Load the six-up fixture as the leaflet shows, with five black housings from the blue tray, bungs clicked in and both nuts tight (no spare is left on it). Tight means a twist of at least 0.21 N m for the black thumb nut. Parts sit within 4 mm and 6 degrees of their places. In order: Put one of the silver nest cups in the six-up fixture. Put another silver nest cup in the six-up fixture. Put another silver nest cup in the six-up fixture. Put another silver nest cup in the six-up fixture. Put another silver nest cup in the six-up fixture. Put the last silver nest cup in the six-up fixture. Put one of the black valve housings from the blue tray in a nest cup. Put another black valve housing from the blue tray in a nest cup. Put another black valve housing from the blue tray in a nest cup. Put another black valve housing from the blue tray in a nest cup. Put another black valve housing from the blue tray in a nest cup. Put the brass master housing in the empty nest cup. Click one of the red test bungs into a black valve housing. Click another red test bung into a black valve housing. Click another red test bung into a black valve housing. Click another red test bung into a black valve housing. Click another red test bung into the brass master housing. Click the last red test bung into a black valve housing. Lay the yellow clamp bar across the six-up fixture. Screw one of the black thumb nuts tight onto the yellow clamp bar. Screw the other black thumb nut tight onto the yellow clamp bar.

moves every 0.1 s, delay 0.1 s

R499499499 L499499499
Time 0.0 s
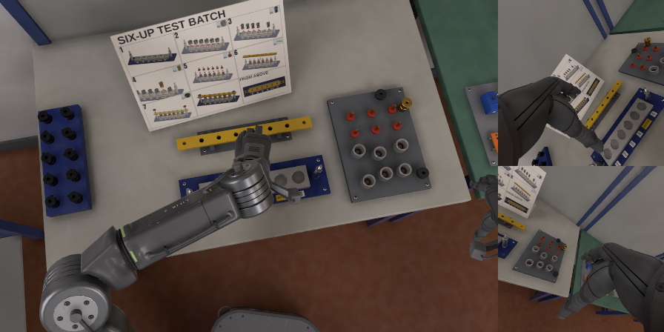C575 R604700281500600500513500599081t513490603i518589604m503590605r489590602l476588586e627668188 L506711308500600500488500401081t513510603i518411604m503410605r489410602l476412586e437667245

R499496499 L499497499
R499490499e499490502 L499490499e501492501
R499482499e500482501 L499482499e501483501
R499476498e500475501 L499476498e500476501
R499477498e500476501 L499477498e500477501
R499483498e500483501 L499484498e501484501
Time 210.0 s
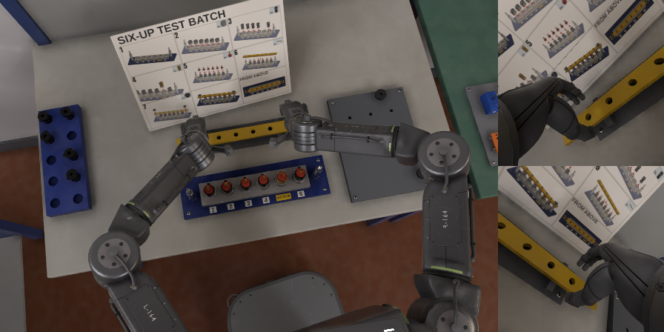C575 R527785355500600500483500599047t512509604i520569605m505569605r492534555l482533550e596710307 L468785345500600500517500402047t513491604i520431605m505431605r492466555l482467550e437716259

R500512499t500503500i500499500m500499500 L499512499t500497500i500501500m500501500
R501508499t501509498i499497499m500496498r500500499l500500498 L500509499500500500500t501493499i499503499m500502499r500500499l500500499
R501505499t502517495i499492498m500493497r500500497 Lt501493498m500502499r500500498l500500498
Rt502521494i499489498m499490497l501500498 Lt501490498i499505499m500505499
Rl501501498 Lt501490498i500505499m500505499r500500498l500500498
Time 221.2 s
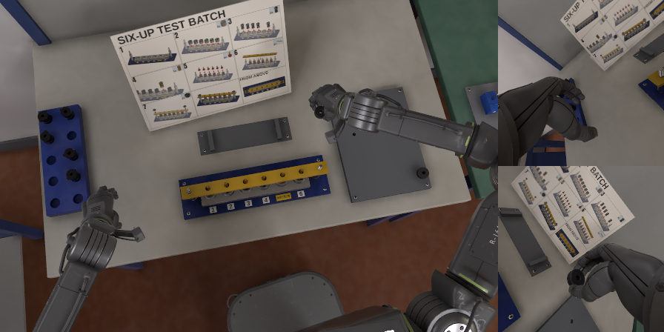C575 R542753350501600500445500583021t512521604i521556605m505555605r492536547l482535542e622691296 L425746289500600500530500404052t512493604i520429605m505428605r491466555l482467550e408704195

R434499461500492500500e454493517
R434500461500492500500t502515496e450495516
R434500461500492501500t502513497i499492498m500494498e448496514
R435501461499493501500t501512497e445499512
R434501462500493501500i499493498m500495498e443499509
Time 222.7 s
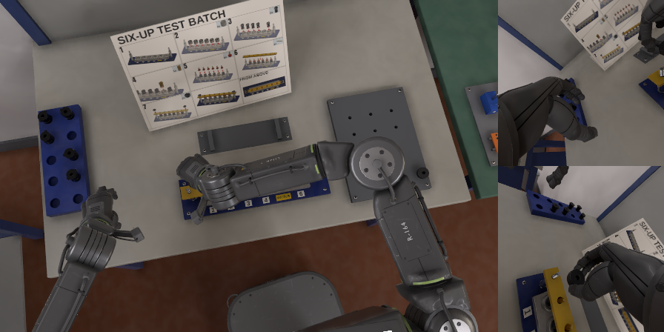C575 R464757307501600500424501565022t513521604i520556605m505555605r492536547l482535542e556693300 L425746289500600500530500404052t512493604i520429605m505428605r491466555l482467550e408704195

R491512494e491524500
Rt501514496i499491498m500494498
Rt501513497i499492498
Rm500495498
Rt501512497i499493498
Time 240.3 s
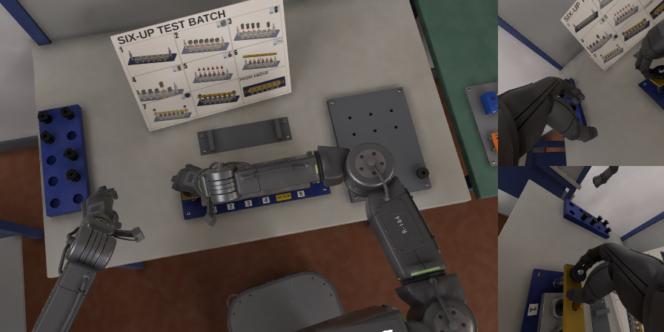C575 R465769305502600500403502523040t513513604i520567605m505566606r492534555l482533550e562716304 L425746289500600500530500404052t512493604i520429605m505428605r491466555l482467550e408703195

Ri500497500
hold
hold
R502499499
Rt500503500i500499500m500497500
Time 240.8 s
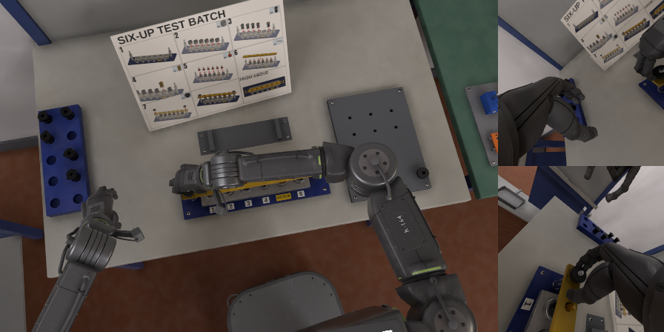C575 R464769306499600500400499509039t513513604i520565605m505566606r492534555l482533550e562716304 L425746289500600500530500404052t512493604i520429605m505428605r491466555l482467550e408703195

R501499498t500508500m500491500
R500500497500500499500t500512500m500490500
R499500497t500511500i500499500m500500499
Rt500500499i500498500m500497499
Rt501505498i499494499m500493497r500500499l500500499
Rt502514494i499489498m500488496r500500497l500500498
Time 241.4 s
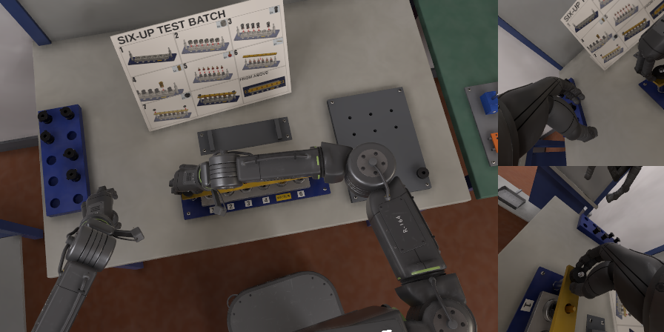C575 R464769305500600500400500509026t513525604i520565605m505563606r492534555l482533550e562716303 L425746289500600500530500404052t512493604i520429605m505428605r491466555l482467550e408703195

R503499498t502522491i499487497m500485494l501500498
R504499498500501500500t502519492m500486495l501500498
R504499498500508500500t502520492i499486497m500484495r500500498l501501498
R503499497500516500500r500500498l500500498
R503499497500523500500r500500498l500500498
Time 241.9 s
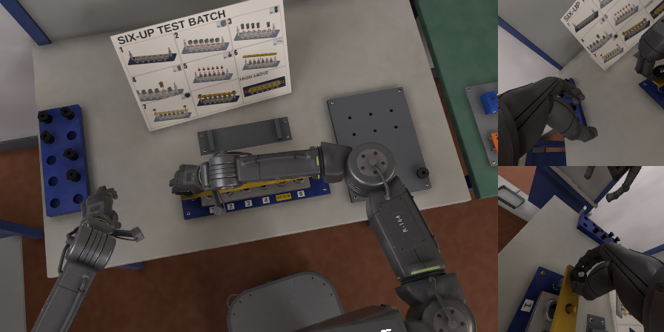C575 R464769305500600500401500511021t513527603i520562605m505561605r492534552l483533547e562716304 L425746289500600500530500404052t512493604i520429605m505428605r491466555l482467550e408703195

R502499497500527500500r500500498l500500498e493495498
R502499498500528500500
R502499498500529500500t507519493m499482494r500500498l500501498
R502499499500529500500
R502499499500529500500t511520492i497489497m498481493r500501498
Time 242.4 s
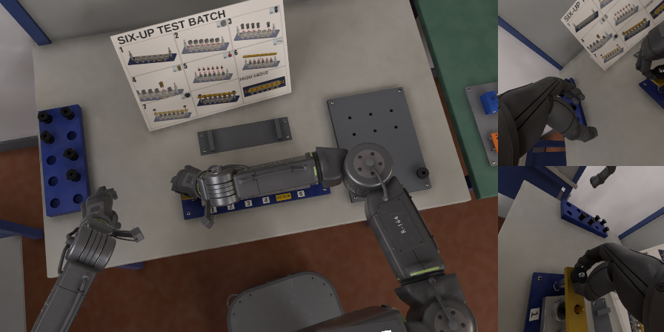C575 R463769305500600500411501546020t507528602i522559605m506562606r492533549l482534544e559715303 L425746289500600500530500404052t512493604i520429605m505428605r491466555l482467550e408703195

R502499499500529500500e484499494
R502499499501530500500t514521492l500501499
R502499500501530500500
R503499501501530500500t513521491r499501499
R504499501500530500500
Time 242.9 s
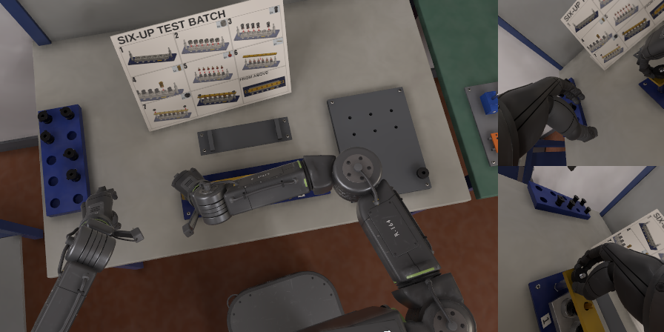C575 R463769304500600499431500573020t510528603i521557605m505562606r492534548l482535543e554715301 L425746289500600500530500404052t512493604i520429605m505428605r491466555l482467550e408703195

R504499501500530500500e478499489
R504499501500531499500e474486487
R504499501501529499500e473474486
R505499502501523499500e478476488
hold
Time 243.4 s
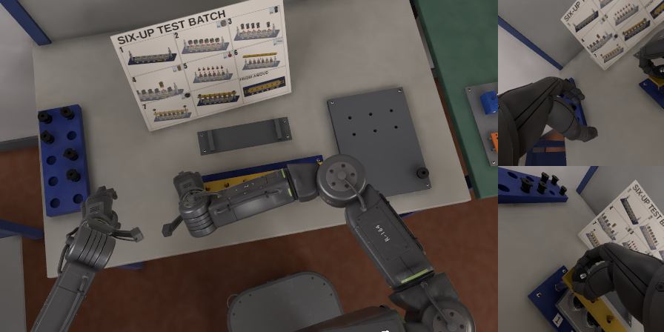C575 R462769304500600499462501593019t510528603i521557604m506563606r491535547l482535542e546712297 L425746289500600500530500404052t512493604i520429605m505428605r491466555l482467550e408703195

R506499502t513521491i497493498m498479492r500501500
hold
Rt515521491
hold
Rt511517494i498495499m498483495
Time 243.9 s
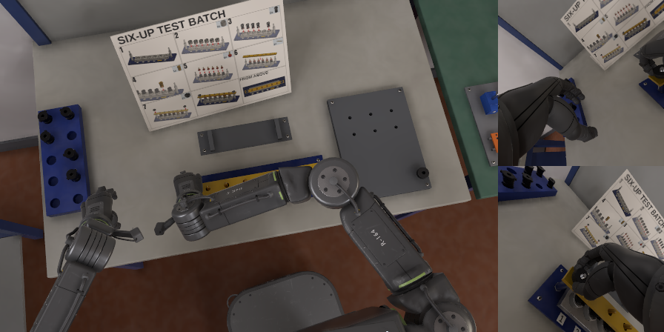C575 R462769304500600500472500596019t510528603i521556604m506563606r491536547l482535542e543708295 L425746289500600500530500404052t512493604i520429605m505428605r491466555l482467550e408702195

R504499500500501500500t504506499i499498500m499494499
R502499499500500500500t499500500i500501500m500501500
Rt499499500m500501500
R502498499t500498500i500502500m500501500
R502492500t500497500i499502500m500501500
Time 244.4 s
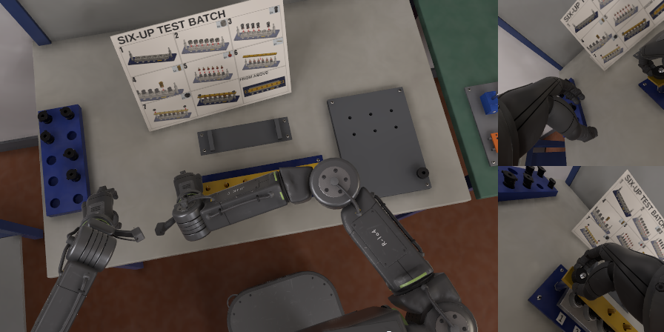C575 R462769304500600499471501596024t509526603i522558605m507566606r491536547l482535542e543708295 L425746289500600500529500404052t512493604i520429605m505428605r491466555l482467550e408703195

R504484500t501492500i499506500m499504499r500499501l500499501
R513479501500498500500t502485501i499513500m499510499l501498502e511485507 Le500501500
R526478502500495500500t502484501i498517500m499510499r500498505l500499503
R543482504500492500500t502487501i498511500m499505500r500499504l501498504e542475521
R558487505500489500500i499502500m500499500l500499505e553465522
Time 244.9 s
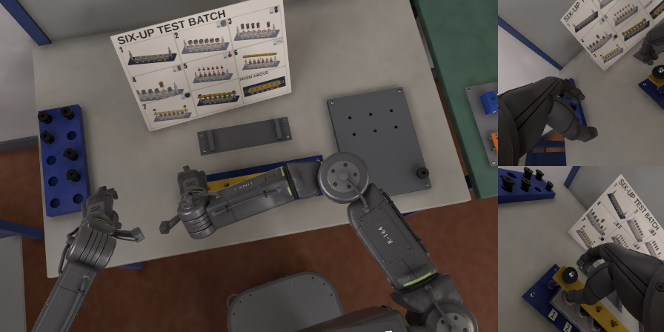C575 R466763304500600500469500595051t511511604i521574605m506575605r492534550l482534545e546705297 L425746289500600500530500404052t512493604i520429605m505428605r491466555l482467550e408703195

R569492507500487500500t501497500m500497500r500500502e563460520
R574494506499486499500t501499500r500500502e570466517
R576496506499485499500e577477514
R576496506499485499500r500500502l500500501e581486509
R577497506499484499500
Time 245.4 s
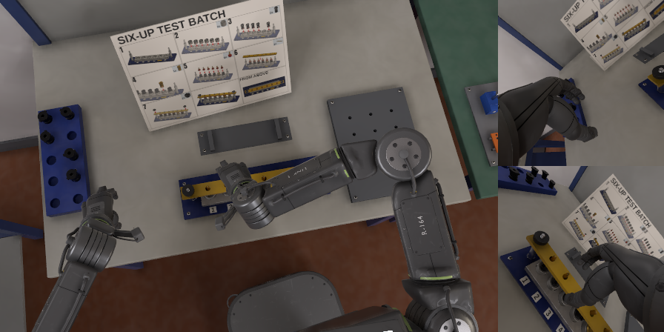C575 R495760307500600500451499587054t512506605i520573605m506573605r492534554l482533549e577691306 L425746289500600500530500404052t512493604i520429605m505428605r491466555l482467550e408703195

R577497506499483499500r500500502
R576498506499483499500
R576498506499483500500
R576498506499482500500
R576498506499482500500
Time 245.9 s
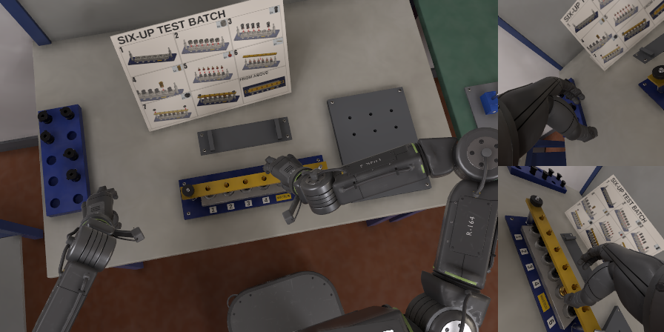C575 R521759310500600500434500575054t512506605i520573605m506573605r492534555l482533550e605691303 L425746289500600500530500404052t512493604i520429605m505428605r491466555l482467550e408703195

R576499506500481499500
R576500506500482500500
R575500506500482500500
R575500507500482500500
R575501507500481500500
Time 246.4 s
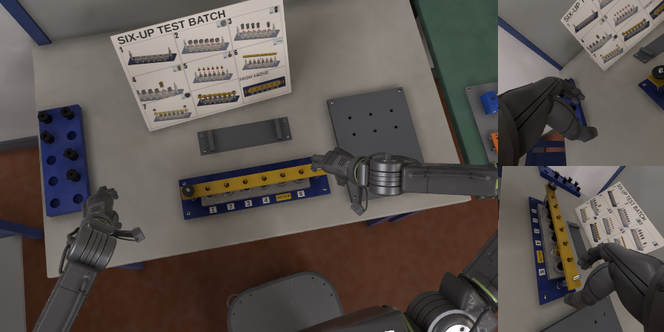C575 R554759313501600500416501555054t512506605i520573605m506573605r492534555l482533550e643698280 L425746289500600500530500404052t512493604i520429605m505428605r491466555l482467550e408703195

R574501507500481500500
R575502507500482501500
R575502507500482501500
R575502507500482500500
R575503506499483500500
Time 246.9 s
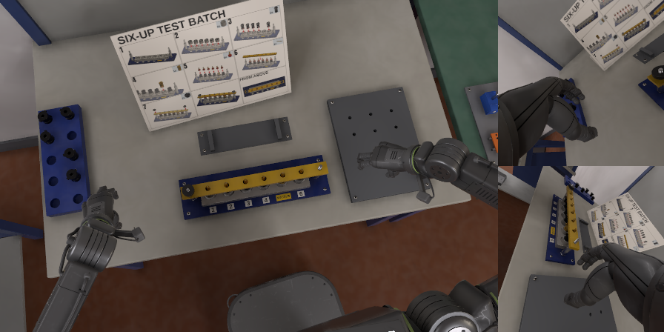C575 R580760316500600500406500535054t512506605i520573605m506573605r492534555l482533550e656707261 L425746289500600500530500404052t512493604i520429605m505428605r491466555l482467550e408703195

R574506506499483500500
R574510506500484500500
R570519506500484500500
R564529505500485500500
R547539504500486499500
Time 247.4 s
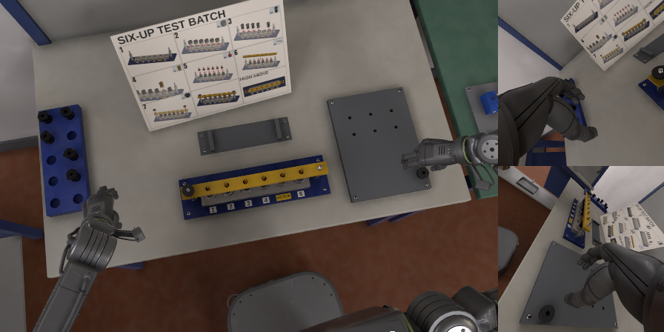C575 R608764319500600500401500514054t512506605i520573605m506573605r492534555l482533550e659713250 L425746289500600500530500404052t512493604i520429605m505428605r491466555l482467550e408703195

R530545502500489499500
R515543501500492499500
R506535499500495499500
R502523499
hold
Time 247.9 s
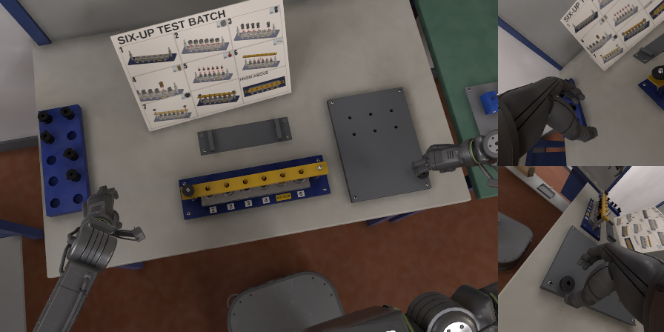C575 R617780320500600499400500501054t512506605i520573605m506573605r492534555l482533550e658711255 L425746289500600500530500404052t512493604i520429605m505428605r491466555l482467550e408703195

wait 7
R499499499
hold
hold
hold
R500506501t500503500i500497500m500497500
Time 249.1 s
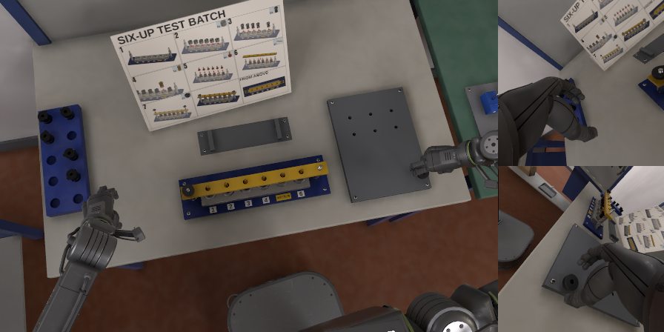C575 R617782320500600500400500501054t512506605i520573605m506573605r492534555l482533550e658711256 L425746289500600500530500404052t512493604i520429605m505428605r491466555l482467550e408703195

R499512502501500500500t500508500i500491500m500491500
R499515502t500512500i500488500m500488500
R499515501t500511500i500488500m500488500
R500512500t500510500i500490500m500494500
R500509499t500503500i500495500m500494500
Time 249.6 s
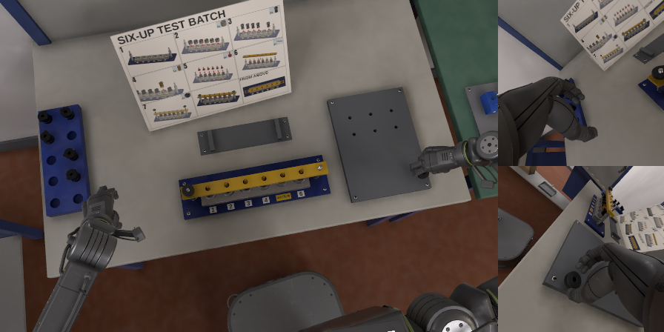C575 R617786321500600500400500500030t513517605i520560605m506560606r492534555l482533550e656710259 L425746289500600500530500404052t512493604i520429605m505428605r491466555l482467550e408703195

Rt500503500i500496500
Rt500502499i499498499m500498499
Rt501508498i499497499m500497498r500500498l501500499
Rt501513497i499495499m499495498l501500498
Rt501513497r500500497
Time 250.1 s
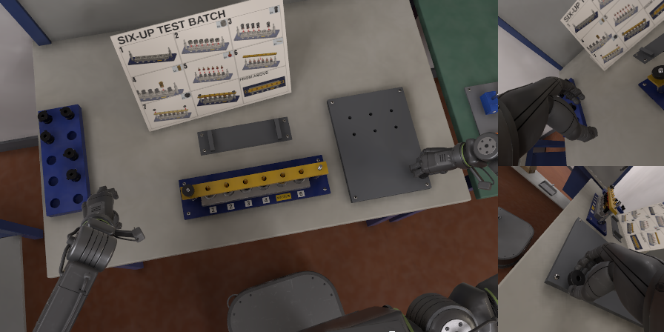C575 R617788320500600500400500501023t513521604i520556605m505557605r492534554l482533549e656710260 L425746289500600500530500404052t512493604i520429605m505428605r491466555l482467550e408703195

R500498499t501513497i499493499m500494499l501500498
R500493499t501513497i499492498m500493498r500500498l501500498
R500485499t501514497r500500498
R500474499t501514496r500500498l500500498
R500463499r500500498l500500498
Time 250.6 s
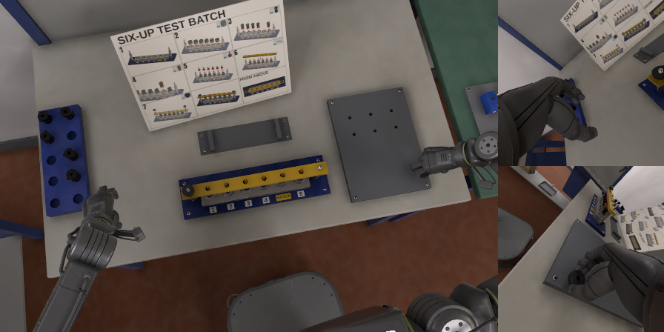C575 R617785321500600500400500500022t513521604i520556605m505556605r492534551l483533546e657710259 L425746289500600500530500404052t512493604i520429605m505428605r491466555l482467550e408703195

R500450499500501500500i499493498r500500498e506498485
R497441501500502500500e506497487
R489438506500503500500t501515496i499492498m500492497r500501498l500501499
R478441513500504500500
R464451523
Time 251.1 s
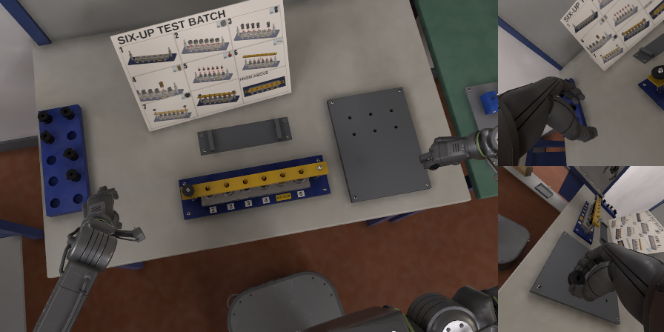C575 R615765322500600501400500503022t513522604i520555605m505556605r492534549l482533544e658710253 L425746289500600500530500404052t512493604i520429605m505428605r491466555l482467550e408703195

R453464530499504500500
R445477534
R440486534500504501500m500493498r500501499l500501499
R436492529501504501500
R432495520501504501500
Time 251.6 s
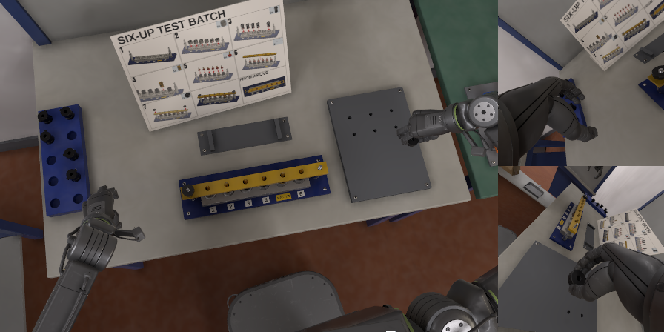C575 R597754334500600500400500508022t512522604i520555605m505556605r492535548l482534543e653705267 L425746289500600500530500404052t512493604i520429605m505428605r491466555l482467550e408703195

R430498508501504500500e475488534
R429500496501504501500t501513496i499493498r499501499
R432501482501504501500
R435502471500504501500
R438504463500503501500
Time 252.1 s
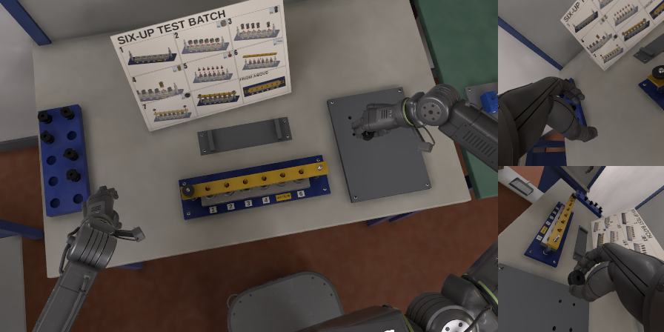C575 R570753335501600500401501513022t512521604i520555605m506556605r491536547l482535543e644701280 L425746289500600500530500404052t512493604i520429605m505428605r491466555l482467550e408703195

R442505460500503501500t501516496i499492498m499492497e482491517
R448507462
R456509466500502501500t502517496
R469513475
R482516484500501501500t502515496
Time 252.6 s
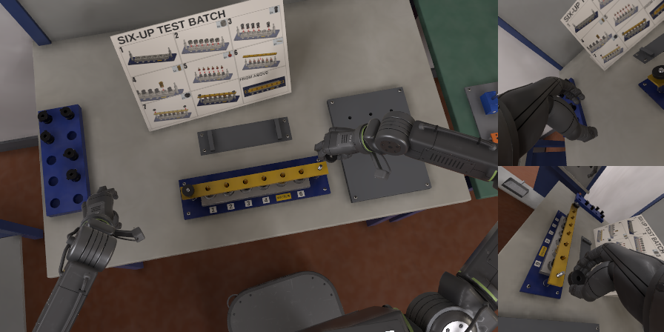C575 R548756322501600500401501517022t512522604i520555605m505556605r491536547l482535543e637698287 L425746289500600500530500404052t512493604i520429605m505428605r491466555l482467550e408703195

R492513491t501513496i499493497m500493497
Rt501512497i499494498m500494498
Rt501511497
Rt501514497m500494498
Rt501516495i498493498m500493497
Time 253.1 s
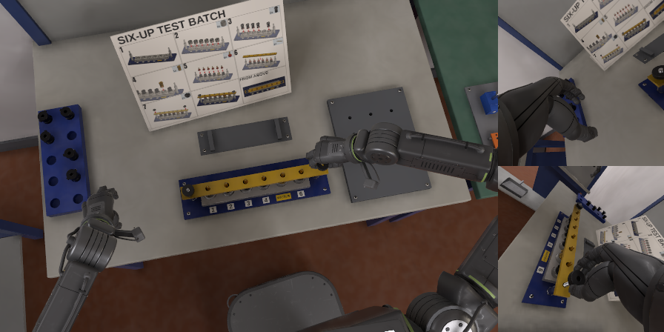C575 R545760319500600500402500517022t512521604i520555605m505556605r491536547l482535543e635699289 L425746289500600500530500404052t512493604i520429605m505428605r491466555l482467550e408703195

Rt501517495i498491498m500491497
hold
hold
hold
Rt502515496m500492497
Rt501514497i499492498
